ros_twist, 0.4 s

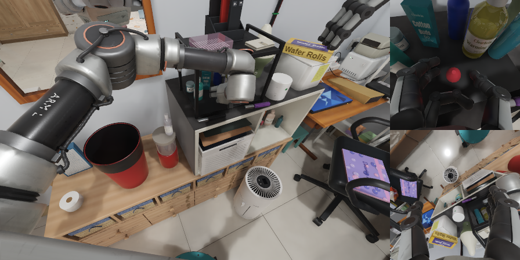R 502 -287 718, 0 0 -100, 0 100 0, 126, tips 0 -75 145, 23 74 147, 0 74 147, -23 74 147. L 707 -41 418, 76 13 -64, 17 -98 0, 59, tips 0 39 145, 23 -37 147, 0 -37 146, -23 22 97. Base. Head 7 48. Camera 128 10 828, 66 8 -74, 12 -99 0

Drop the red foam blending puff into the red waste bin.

right_twist: {linear: {x: 0.000, y: 0.000, z: 0.000}, angular: {x: 0.00, y: 0.00, z: 0.00}}
right_gripper: {position: 0.126}
right_thumb: {thumb_x: 0.000, thumb_y: 0.000, thumb_z: 0.000}
right_index: {index_x: 0.000, index_y: 0.000, index_z: 0.000}
right_middle: {middle_x: 0.000, middle_y: 0.000, middle_z: 0.000}
right_ring: {ring_x: 0.000, ring_y: 0.000, ring_z: 0.000}
left_twist: {linear: {x: 0.000, y: 0.000, z: -0.001}, angular: {x: 0.00, y: 0.00, z: 0.00}}
left_gripper: {position: 0.039}
left_thumb: {thumb_x: 0.000, thumb_y: -0.036, thumb_z: 0.001}
left_index: {index_x: 0.000, index_y: 0.027, index_z: 0.003}
left_middle: {middle_x: 0.000, middle_y: 0.023, middle_z: 0.003}
left_ring: {ring_x: 0.000, ring_y: 0.000, ring_z: 0.000}
cmd_vel: {linear: {x: 0.000, y: 0.000}, angular: {z: 0.000}}
head: {pan: 0.00, tilt: 0.00}
